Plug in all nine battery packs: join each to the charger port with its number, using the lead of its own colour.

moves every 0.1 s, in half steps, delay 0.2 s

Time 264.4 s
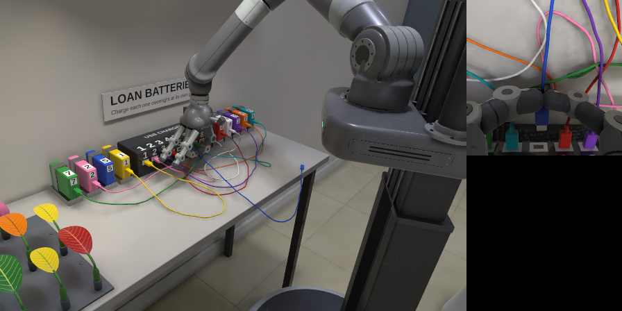C528 R478640514501600490437493423000t500487658i530627655m500507660r470624657e544499527

hold
R498498500
hold
hold
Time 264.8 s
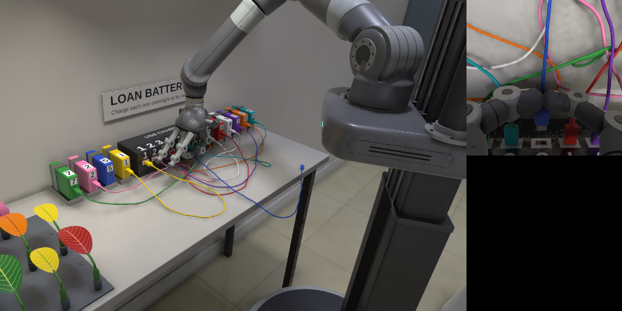C528 R476642516501600491437493423000t500487658i530627655m500507660r470624657e543501528

R500500500
R496500504
R490500510
R486498513
R488500508
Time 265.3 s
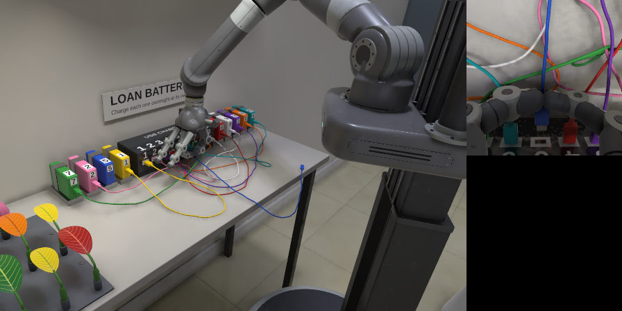C528 R475642517500600491437493423000t500487658i530627655m500507660r470624657e542501528

R490500506
R492500506
R492500508500498500500
R490500508500496500500
